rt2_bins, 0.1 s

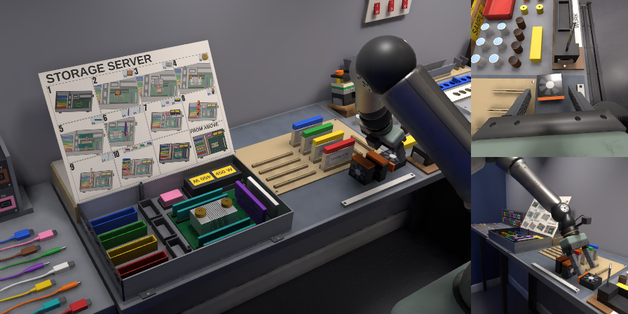R 522 -213 47, 6 -57 -82, -100 -9 0, 76. Camera -227 790 825, 68 -46 -57, -53 -85 4

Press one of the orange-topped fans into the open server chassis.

0 128 128 125 128 128 128 80
